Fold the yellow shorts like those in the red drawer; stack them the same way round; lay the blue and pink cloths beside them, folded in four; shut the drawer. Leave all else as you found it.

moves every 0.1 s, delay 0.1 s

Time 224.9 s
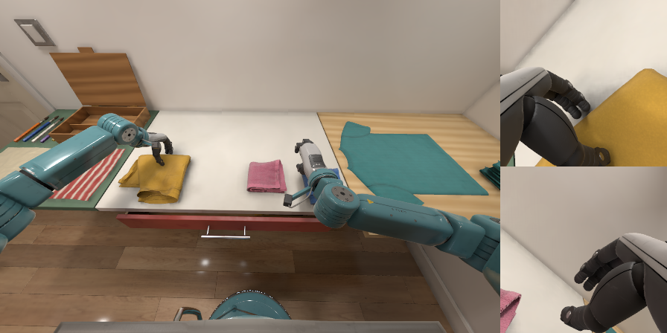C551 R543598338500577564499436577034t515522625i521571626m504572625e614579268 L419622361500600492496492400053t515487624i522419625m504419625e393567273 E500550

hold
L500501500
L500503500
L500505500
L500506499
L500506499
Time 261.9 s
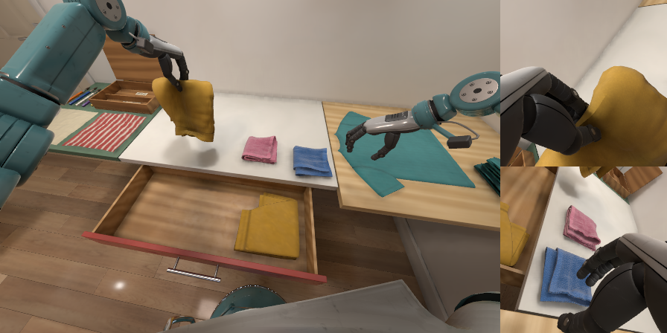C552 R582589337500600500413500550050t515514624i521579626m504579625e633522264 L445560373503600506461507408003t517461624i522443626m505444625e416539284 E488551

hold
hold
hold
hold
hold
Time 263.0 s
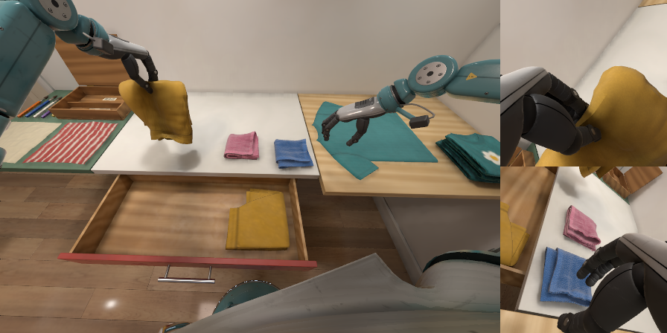C553 R571588344500600500409500541050t515514624i521579626m504579625e629522277 L432560366502600506470507405003t517462624i522443626m505444625e411539275 E483552

hold
hold
hold
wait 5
L504500495500503500500
L509500488500506500500
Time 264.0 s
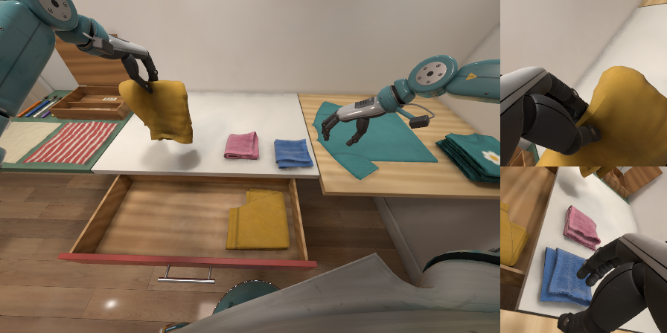C553 R571588344500600500409500541050t515514624i521579626m504579625e629522277 L432560366502600506470507405003t517462624i522443626m505444625e411539275 E483552

L515500481500510500500
L519501477499512500500
L521501475499514501500
L521502475499514501500
L521502475499514500500
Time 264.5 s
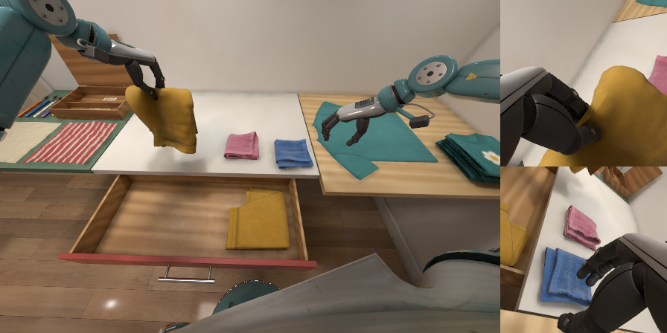C553 R571588344500600500409500541050t515514624i521579626m504579625e629522277 L439560357502600505454506411003t517462624i522443626m505444625e407543272 E483552

L521503475499514500500
L520503475499514500500
L520504475499514500500
L521504476499514500500
L521505476499514500500
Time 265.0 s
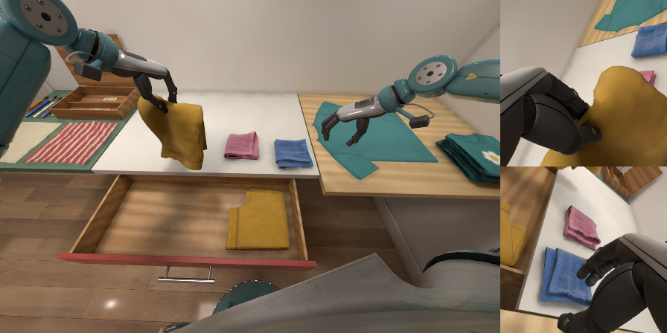C553 R571588344500600500409500541050t515514624i521579626m504579625e629522277 L450562344503600504433505426003t518462624i522443626m505444625e404548269 E483552

L521505477499514500500e498505498
L520505476499514500500
L521506476500514501500
L522507476500514501500
L522508475499514501500
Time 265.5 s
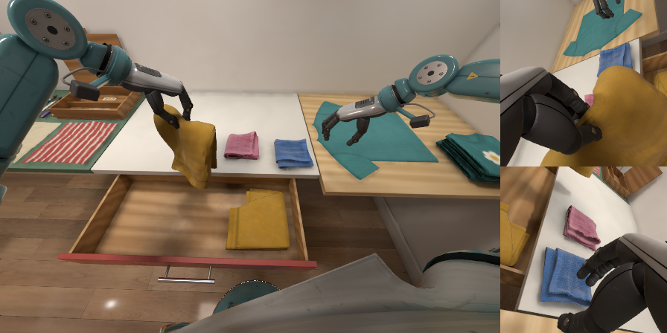C553 R571588344500600500409500541050t515514624i521579626m504579625e629522277 L461565331502600502417503445003t518461624i522443626m505444625e403552268 E483552

L522510474499514500500
L522513474499515500500
L522514475499514501500
L522516476499514501500
L521517477500514501500
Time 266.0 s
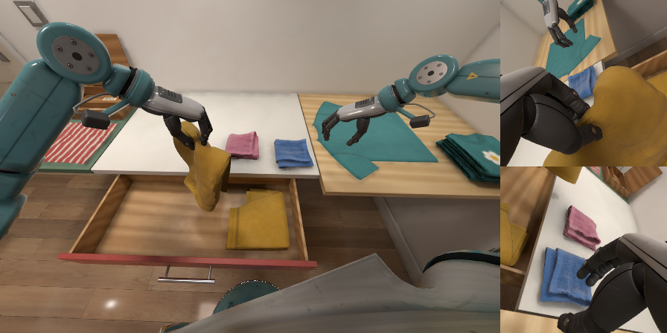C553 R571588344500600500409500541050t515514624i521579626m504579625e629522277 L473571318501600501405502467003t519461624i522443626m505445625e405557268 E483552

L520518479500514500500
L518519482499514500500
L516522485499513501500
L515523488500511501500
L512523491500508500500i497526487
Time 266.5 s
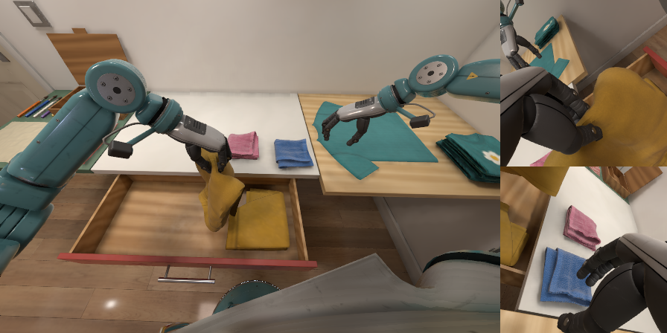C553 R571588344500600500409500541050t515514624i521579626m504579625e629522277 L483581308500600500400500492003t519462624i522444625m505445625e409564269 E483552

L509522493500505500500
L507518496500504500500
L505513498m500513494
L502507499
hold
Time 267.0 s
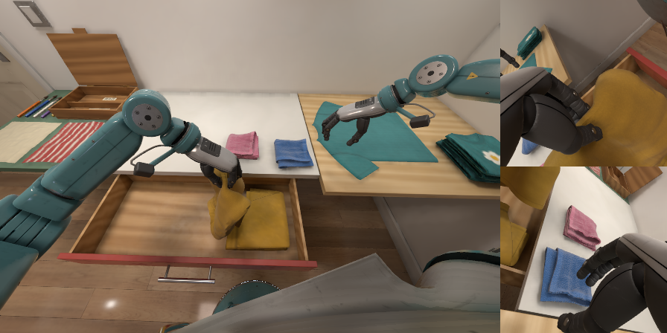C553 R571588344500600500409500541050t515514624i521579626m504579625e629522277 L487591305500600500400500502003t519462624i522444626m505445625e412569268 E483552

L500500500500501500500t502462479
hold
Li497526486
hold
Lm499513493
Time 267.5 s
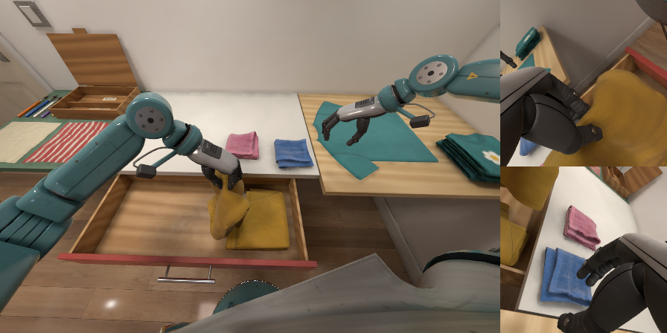C553 R571588344500600500409500541050t515514624i521579626m504579625e629522277 L488592305500600500400500502002t519462624i522444625m506445625e412569267 E483552

hold
hold
hold
hold
hold
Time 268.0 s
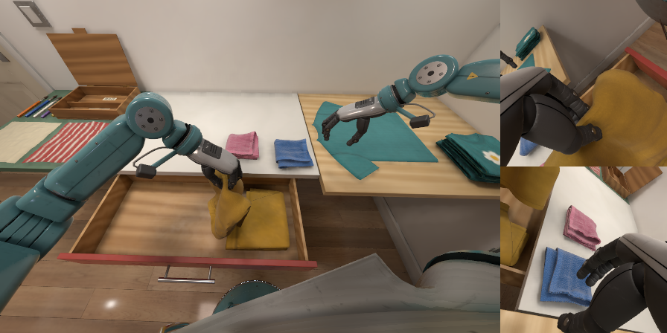C553 R571588344500600500409500541050t515514624i521579626m504579625e629522277 L488592305500600500400500502002t518461624i521444625m504445625e412569268 E483552

hold
hold
hold
hold
hold
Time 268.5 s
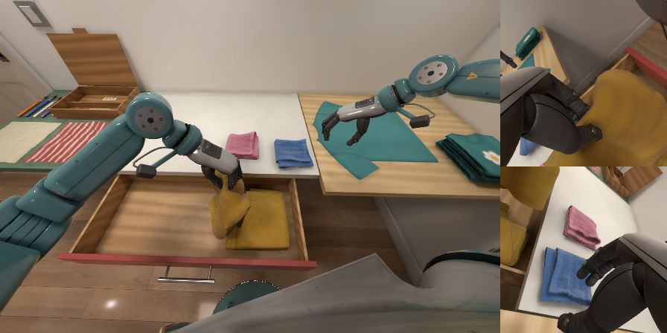C553 R571588344500600500409500541050t515514624i521579626m504579625e629522277 L488592305500600500400500502002t519461624i521444625m504445625e412569268 E483552

hold
hold
hold
hold
hold
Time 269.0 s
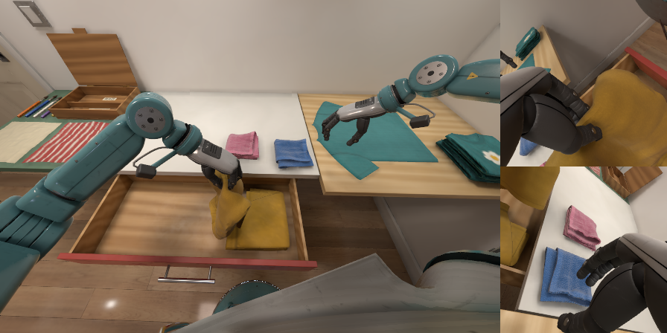C553 R571588344500600500409500541050t515514624i521579626m504579625e629522277 L488592305500600500400500502002t519461624i521444625m504445625e412569268 E483552

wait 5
L496502500
L492505499
L488510499
L486513499499499501500
L486515499
L489516499500500501500
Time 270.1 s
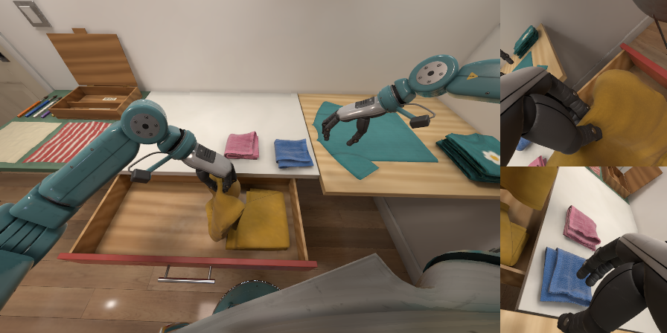C553 R571588344500600500409500541050t515514624i521579626m504579625e629522277 L483596304499600500400499502002t519461624i521444625m504445625e409571265 E483552

L492517499
L495519500500500502500
L497520500500500503500
L499519499500500503500
L503516499500500502500
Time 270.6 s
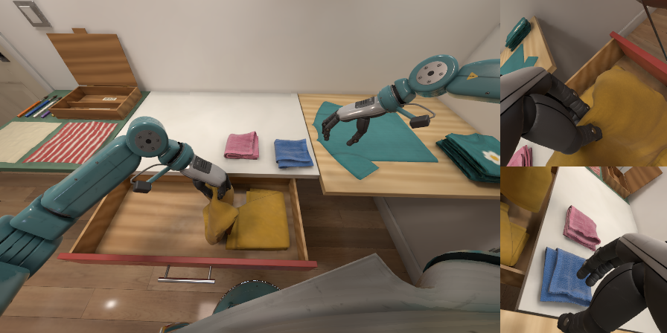C553 R571588344500600500409500541050t515514624i521579626m504579625e629522277 L479605304496600500400497502002t519461624i521444625m504445625e407575261 E483552

L507513500500500502500
L514511500501500502500
L520509500501500502500
L522508500500500502500e515500509
L521507500500500502500
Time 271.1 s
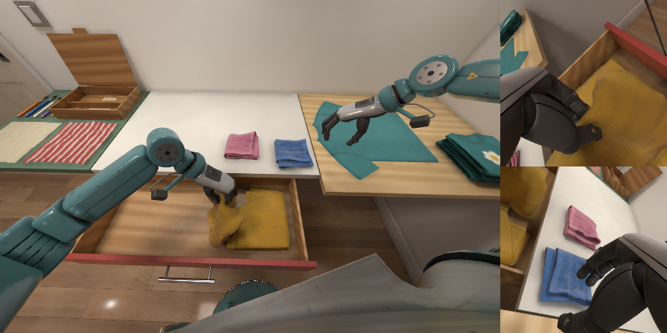C553 R571588344500600500409500541050t515514624i521579626m504579625e629522277 L484612304493600500400493502002t519461624i521444625m504445625e411577262 E483552

L520506500500500502500
L520506499
L520506499500500501500
L520506500500500502500
L520505500
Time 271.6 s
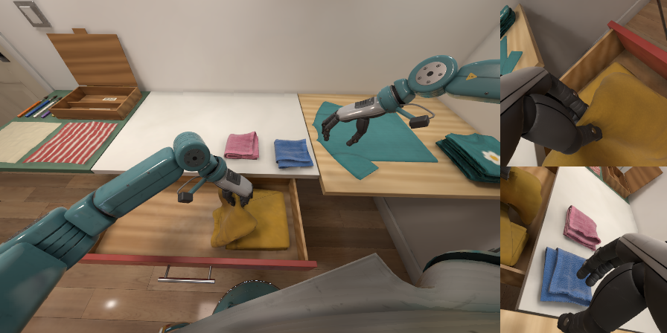C553 R571588344500600500409500541050t515514624i521579626m504579625e629522277 L495616304490599500401490502002t519461624i521444625m504445625e420578266 E483552

L520505500501500501500
L518504500501500501500
L515502500
L511501500500500501500
L508501500
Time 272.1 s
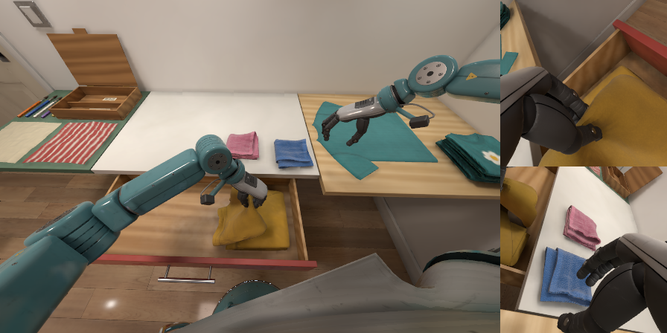C553 R571588344500600500409500541050t515514624i521579626m504579625e629522277 L504619304487599500401487502002t518461624i521444625m504445625e428579269 E483552

L505500500
hold
hold
hold
hold
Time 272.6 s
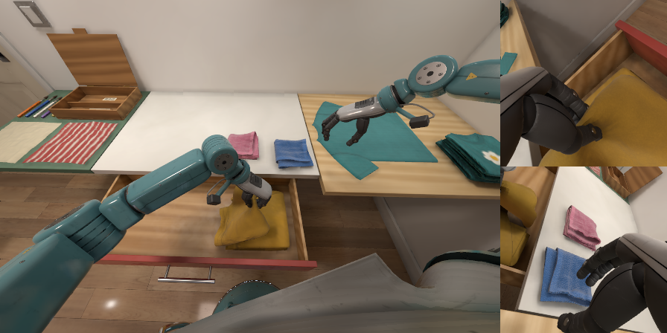C553 R571588344500600500409500541050t515514624i521579626m504579625e629522277 L506619304486599500401486502002t518461624i521444625m504445625e430579270 E483552

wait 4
L503501499
L507502499
L513504500500501500500
L516505500500502501500
L516506500500502501500
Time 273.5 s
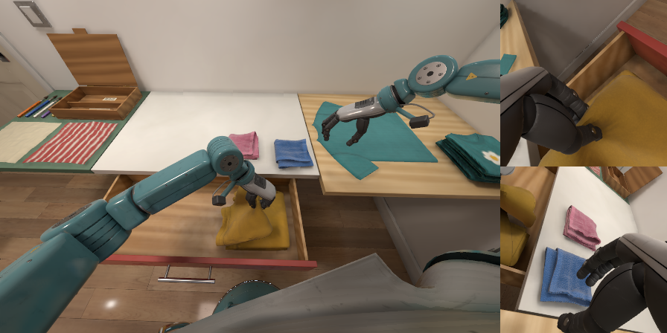C553 R571588344500600500409500541050t515514624i521579626m504579625e629522277 L510620304486599500401486503002t518461624i521444625m504445625e432579271 E483552

L516506500500502501500e512494506
L516506499500502500500e510490508
L516507500e510488508
L515508499500502500500e511489507
L514508500e511489507
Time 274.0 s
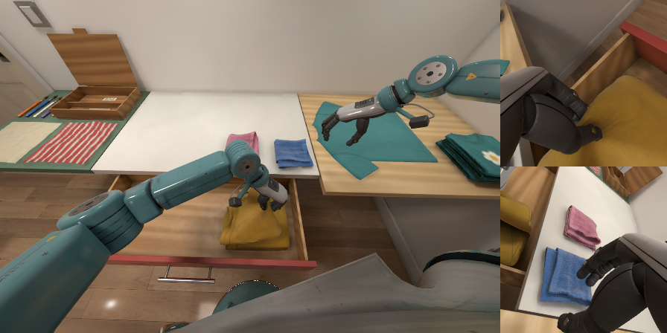C553 R571588344500600500409500541050t515514624i521579626m504579625e629522277 L518624304485599500401485506002t519461624i521444625m504445625e439576274 E483552

L515509500501502501500e512490507
L514509500e514495504
L514510500e515500501
L513510499500501500500
L512510499
